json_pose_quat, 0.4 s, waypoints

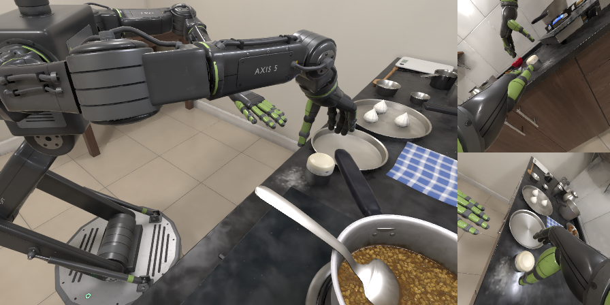R 645 -220 123, 0 -1 -100, 87 50 -1, 93, tips 15 -8 124, 21 101 126, 4 101 125, -13 101 122, -28 100 105. L 533 -37 14, 23 -35 -91, -57 71 -42, 28, tips 55 -104 75, 27 -141 100, 4 -153 102, -17 -145 98, -40 -122 87. Camera 394 -712 458, 8 79 -61, 100 -9 1
{"right": {"position": [0.645, -0.220, 0.123], "rotation": [0.001, 0.499, 0.866, -0.004], "gripper": 0.093, "thumb": [0.015, -0.008, 0.124], "index": [0.021, 0.101, 0.126], "middle": [0.004, 0.101, 0.125], "ring": [-0.013, 0.101, 0.122], "little": [-0.028, 0.100, 0.105]}, "left": {"position": [0.533, -0.037, 0.014], "rotation": [0.055, -0.322, 0.922, -0.207], "gripper": 0.028, "thumb": [0.055, -0.104, 0.075], "index": [0.027, -0.141, 0.100], "middle": [0.004, -0.153, 0.102], "ring": [-0.017, -0.145, 0.098], "little": [-0.040, -0.122, 0.087]}}

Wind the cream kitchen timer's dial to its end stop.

{"right": {"position": [0.643, -0.218, 0.128], "thumb": [0.014, -0.008, 0.124], "little": [-0.028, 0.101, 0.105]}, "left": {"index": [0.027, -0.143, 0.097], "ring": [-0.017, -0.144, 0.098], "little": [-0.041, -0.124, 0.084]}}
